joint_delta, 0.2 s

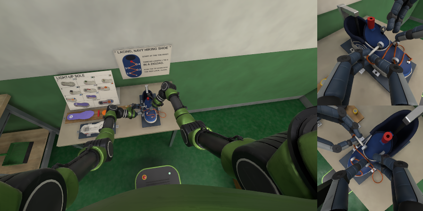R joints -9 23 59 42 -96 33, 598 -24 139, 28 34 -90, 82 -57 4, 13, tips 0 -16 146, 12 14 146, -12 14 147. L joints 3 20 44 63 -83 -8, 609 58 106, 57 -63 -53, -77 -64 -8, 0, tips 0 5 144, 12 -7 147, -12 -2 145. Torso joints 834. Base. Head -8 60. Camera 101 -9 1003, 49 -7 -87, -14 -99 0

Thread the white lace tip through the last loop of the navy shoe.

R477501508470515543501t500500500i500500500m500499499 L496506476525507482500t500490495i500511495m500505497 B500500500
